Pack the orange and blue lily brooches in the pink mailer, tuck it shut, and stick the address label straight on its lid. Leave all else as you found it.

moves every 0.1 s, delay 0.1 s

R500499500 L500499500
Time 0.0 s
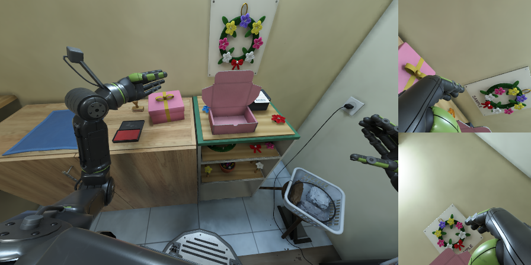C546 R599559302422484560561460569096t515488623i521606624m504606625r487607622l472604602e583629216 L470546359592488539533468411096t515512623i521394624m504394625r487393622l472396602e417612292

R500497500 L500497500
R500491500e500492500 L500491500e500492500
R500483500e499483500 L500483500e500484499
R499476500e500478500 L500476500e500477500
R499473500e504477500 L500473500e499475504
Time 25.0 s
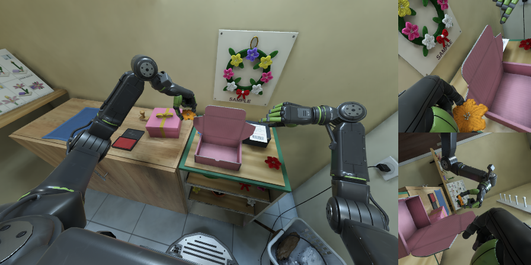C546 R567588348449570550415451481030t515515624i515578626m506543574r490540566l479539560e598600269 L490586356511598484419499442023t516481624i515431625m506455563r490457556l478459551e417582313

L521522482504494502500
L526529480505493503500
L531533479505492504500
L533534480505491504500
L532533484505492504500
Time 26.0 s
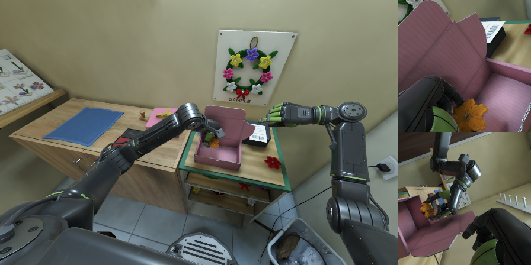C546 R567588348449570550415451481030t515515624i515578626m506543574r490540566l479539560e598600269 L516614344503600498434500424023t516481624i515431625m506455563r490457556l478459551e430597311

hold
hold
hold
hold
L499509499
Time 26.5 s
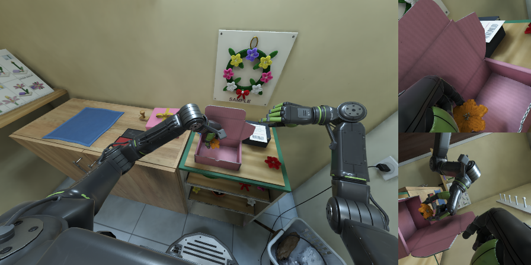C546 R567588348449570550415451481030t515515624i515578626m506543574r490540566l479539560e598600269 L516614344503600497435500424023t514481624i515432625m506455563r490457556l478459551e431598311

L499519500501501500500
L499526500
L499528499t502489499
L499526499
L499520500500500500500
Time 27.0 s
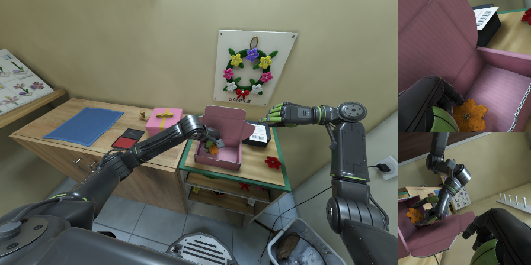C546 R567588348449570550415451481030t515515624i515578626m506543574r490540566l479539560e598600269 L516626344503600498434500425023t515481624i515432625m506455563r490457556l478459551e429602307

L499514499
L499510499
hold
L499501499t500488498i501509499
L500500499
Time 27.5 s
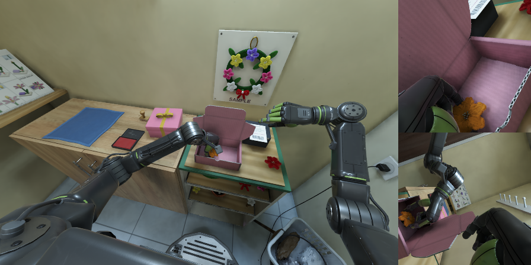C546 R567588348449570550415451481030t515515624i515578626m506543574r490540566l479539560e598600269 L516632344503600498434500425021t516480624i515433624m506455563r490457556l478459551e428605305

hold
Lt501492499i501507499
Lt500497500i500503500
Lt500501500i500499500
Lt500503500i500497500
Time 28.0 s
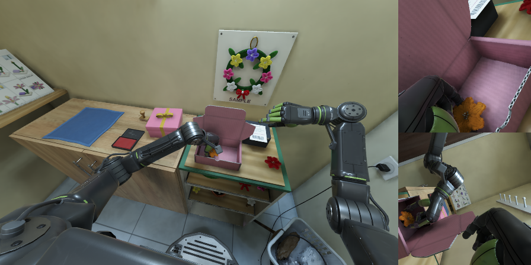C546 R567588348449570550415451481030t515515624i515578626m506543574r490540566l479539560e598600269 L516632344503600498434500425021t515480624i515432625m506455563r490457556l478459551e428605305

Lt500505500i500495500
Lt500516500i500480500m500501505r500502503l500500503
L499499499t500518499i500477499m500502507r500503504l500501503
Lt500517499i500477499m500502507r500502506l501502506
Lt500502499i500491499m500500506r500501503l500501504
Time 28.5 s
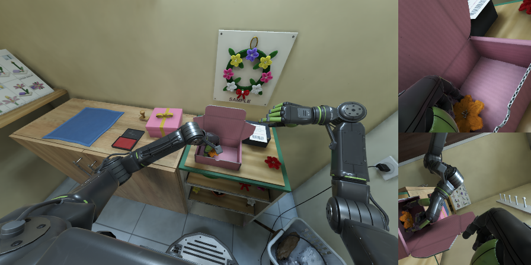C546 R567588348449570550415451481030t515515624i515578626m506543574r490540566l479539560e598600269 L516632344503600498434500425047t515496624i515412625m506456568r490459559l478459554e428605305

Lt500496500i500502500m500500505r500500502l500500503
Li500506501r500500502l500500502
Li500505501
Li500503501r500500502
Lt500499500r500500502l501500501
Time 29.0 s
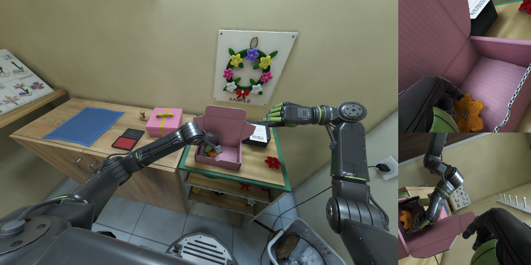C546 R567588348449570550415451481030t515515624i515578626m506543574r490540566l479539560e598600269 L516632344503600498434500425045t515495624i515412625m506457574r490460563l478460558e428605304

L500497499r500500502
L500489499r500500502
L500479499l500501501
L499467500
L497459499500501499500
L487454500500503495500
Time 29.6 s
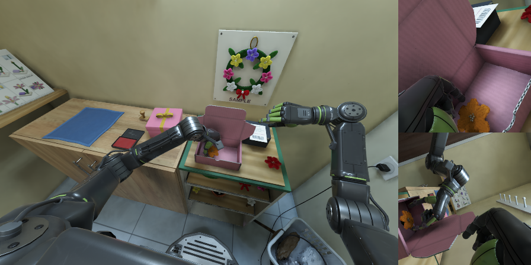C546 R567588348449570550415451481030t515515624i515578626m506543574r490540566l479539560e598600269 L516624344503600498434500425044t515494624i515413626m506457574r490460566l479461560e429602307

L475454501500505491500
L467456504500506490500
L463459509500507490500
L463462516499507491500
L465466524498508492500
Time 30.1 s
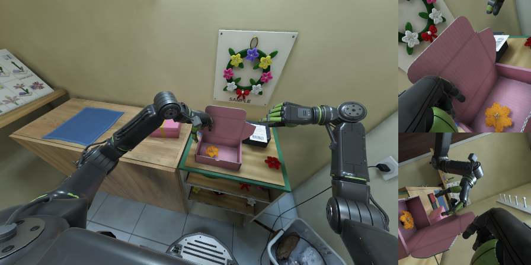C546 R567588348449570550415451481030t515515624i515578626m506543574r490540566l479539560e598600269 L504601346516599497428510431044t515494624i515413626m506457574r490460566l479461560e417594308

L474476535496509493500
L485490545494510495500
L500507548493510497500
L511522545492509500500
L520531538492508502500
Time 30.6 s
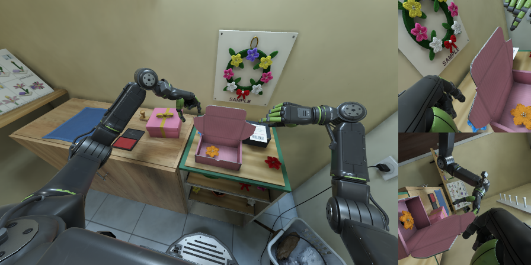C546 R567588348449570550415451481030t515515624i515578626m506543574r490540566l479539560e598600269 L493591364526596487420514442044t515494624i515413626m506457574r490460566l479461560e418587312

L525535530492508502500
L525539519491506502500
L523541511491505503500
L515536503495503503500
L506528498
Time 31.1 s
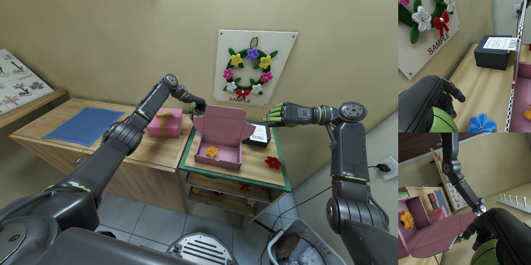C546 R567588348449570550415451481030t515515624i515578626m506543574r490540566l479539560e598600269 L505611380520592465411502454044t515494624i515413626m506457574r490460566l479461560e442580321

L500517497
hold
hold
hold
L500507497500501500500
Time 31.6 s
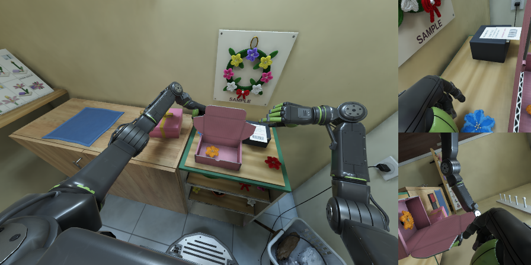C546 R567588348449570550415451481030t515515624i515578626m506543574r490540566l479539560e598600269 L507619380518591464411500454044t515494624i515413626m506457574r490460566l479461560e445582320

L501514496500502500500
L502519495500503500500
L502519496
L501517496500502500500
L501514497
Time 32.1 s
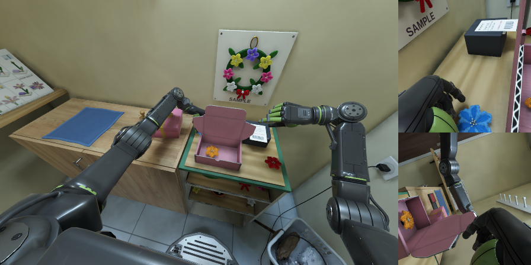C546 R567588348449570550415451481030t515515624i515578626m506543574r490540566l479539560e598600269 L508626378517591463410500457044t515494624i515413626m506457574r490460566l479461560e447585319

L501511497
L500509497
L499505498
L499502498
hold
